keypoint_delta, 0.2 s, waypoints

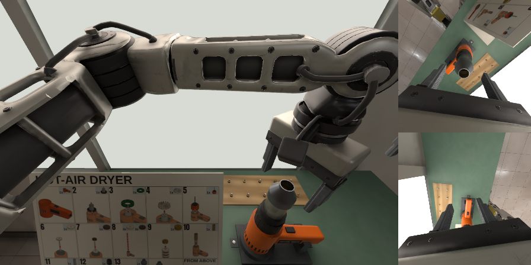R 414 231 211, 0 100 0, 30 0 -95, 54. L 162 252 178, 0 100 0, -47 0 88, 83. Base. Head 9 37. Camera 1363, 0 61 80, 100 0 0

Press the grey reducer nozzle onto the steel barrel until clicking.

R500500500500500500500500500 L470464495488499523512500479 B500500500
